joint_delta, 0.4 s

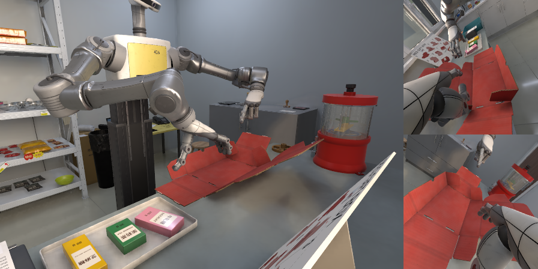R joints 49 46 -41 88 91 -71 -46, 678 -205 915, 0 1 -100, 12 99 1, 104, tips 6 -39 115, 25 142 112, 7 142 112, -12 143 108. L joints 42 62 -44 119 80 -60 -10, 579 205 960, 0 0 -100, -39 92 0, 0, tips 29 -91 94, 29 -155 104, 5 -44 70, -11 -41 63. Torso joints 765. Base. Camera 1114 -641 1165, -68 69 -25, 71 70 0

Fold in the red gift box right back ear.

R521515519446533463452500t500500500i500500501m500500500 L499500500500500501500500t499501500i500500500m500501500
